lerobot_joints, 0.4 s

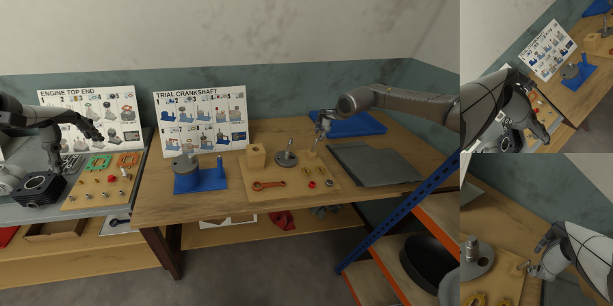R joints 67 76 -80 66 -93 40 -157, 727 -522 141, 0 1 -100, 97 -22 0, 18, tips 15 26 134, 16 75 135, 7 47 81, -10 44 71. L joints 54 83 -36 137 74 -73 50, 549 270 325, 0 0 -100, -94 34 0, 104, tips 9 10 133, 25 -112 135, 6 -113 135, -11 -113 131. Torso joints 705. Base. Camera 138 -17 631, 73 -14 -66, -19 -98 0
{"right_j1.pos": 67.4, "right_j2.pos": 76.3, "right_j3.pos": -80.2, "right_j4.pos": 65.9, "right_j5.pos": -92.8, "right_j6.pos": 39.8, "right_j7.pos": -156.9, "right_grip.pos": 18, "right_thumb_x.pos": 14.6, "right_thumb_y.pos": 26.2, "right_thumb_z.pos": 134.0, "right_index_x.pos": 16.0, "right_index_y.pos": 74.6, "right_index_z.pos": 135.5, "right_middle_x.pos": 6.9, "right_middle_y.pos": 46.8, "right_middle_z.pos": 80.6, "right_ring_x.pos": -10.2, "right_ring_y.pos": 43.7, "right_ring_z.pos": 71.4, "left_j1.pos": 54.4, "left_j2.pos": 83.0, "left_j3.pos": -36.3, "left_j4.pos": 137.2, "left_j5.pos": 74.3, "left_j6.pos": -73.2, "left_j7.pos": 50.2, "left_grip.pos": 100, "left_thumb_x.pos": 8.8, "left_thumb_y.pos": 9.9, "left_thumb_z.pos": 133.1, "left_index_x.pos": 24.9, "left_index_y.pos": -112.4, "left_index_z.pos": 134.9, "left_middle_x.pos": 6.5, "left_middle_y.pos": -112.6, "left_middle_z.pos": 135.3, "left_ring_x.pos": -11.3, "left_ring_y.pos": -113.2, "left_ring_z.pos": 131.3, "t1.pos": 704.8, "forward.pos": 0.0, "left.pos": 0.0, "turn_left.pos": 0.0}

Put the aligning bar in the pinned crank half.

{"right_j1.pos": 65.2, "right_j2.pos": 74.5, "right_j3.pos": -81.0, "right_j4.pos": 64.9, "right_j5.pos": -95.0, "right_j6.pos": 37.1, "right_j7.pos": -154.7, "right_grip.pos": 18, "right_thumb_x.pos": 14.3, "right_thumb_y.pos": 26.5, "right_thumb_z.pos": 133.9, "right_index_x.pos": 15.6, "right_index_y.pos": 74.8, "right_index_z.pos": 135.4, "right_middle_x.pos": 6.7, "right_middle_y.pos": 47.1, "right_middle_z.pos": 79.6, "right_ring_x.pos": -10.2, "right_ring_y.pos": 43.7, "right_ring_z.pos": 71.5, "left_j1.pos": 54.4, "left_j2.pos": 83.0, "left_j3.pos": -36.3, "left_j4.pos": 137.2, "left_j5.pos": 74.3, "left_j6.pos": -73.2, "left_j7.pos": 50.2, "left_grip.pos": 100, "left_thumb_x.pos": 8.8, "left_thumb_y.pos": 9.9, "left_thumb_z.pos": 133.1, "left_index_x.pos": 24.9, "left_index_y.pos": -112.4, "left_index_z.pos": 134.9, "left_middle_x.pos": 6.5, "left_middle_y.pos": -112.6, "left_middle_z.pos": 135.3, "left_ring_x.pos": -11.3, "left_ring_y.pos": -113.2, "left_ring_z.pos": 131.3, "t1.pos": 704.8, "forward.pos": -0.1, "left.pos": 0.0, "turn_left.pos": 0.0}
